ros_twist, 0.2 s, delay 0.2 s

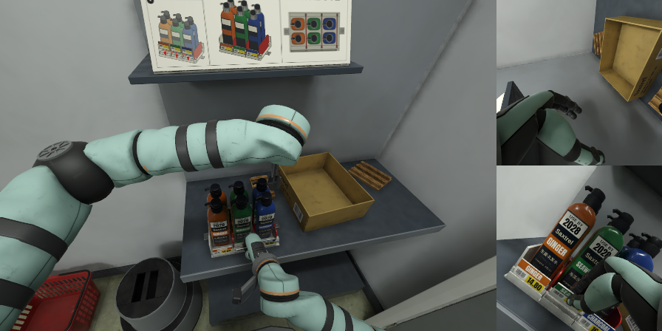R 370 -69 883, 40 16 -90, 92 -4 40, 0, tips 12 32 104, 17 41 105, 3 43 104. L 487 -163 1171, 76 22 -61, -29 96 -2, 63, tips 13 -2 105, 17 -78 105, 3 -77 105. Base. Head -11 38. Camera 113 -18 1438, 73 -15 -67, -19 -98 1

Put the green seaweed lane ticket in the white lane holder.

right_twist: {linear: {x: 0.009, y: -0.002, z: -0.035}, angular: {x: 0.02, y: 0.03, z: -0.04}}
right_gripper: {position: 0.000}
right_thumb: {thumb_x: 0.000, thumb_y: 0.000, thumb_z: 0.000}
right_index: {index_x: 0.000, index_y: 0.000, index_z: 0.000}
right_middle: {middle_x: 0.000, middle_y: 0.000, middle_z: 0.000}
left_twist: {linear: {x: 0.000, y: 0.000, z: 0.000}, angular: {x: 0.00, y: 0.00, z: 0.00}}
left_gripper: {position: 0.063}
left_thumb: {thumb_x: 0.000, thumb_y: 0.000, thumb_z: 0.000}
left_index: {index_x: 0.000, index_y: 0.000, index_z: 0.000}
left_middle: {middle_x: 0.000, middle_y: 0.000, middle_z: 0.000}
cmd_vel: {linear: {x: 0.000, y: 0.000}, angular: {z: 0.00}}
head: {pan: 0.00, tilt: 0.00}
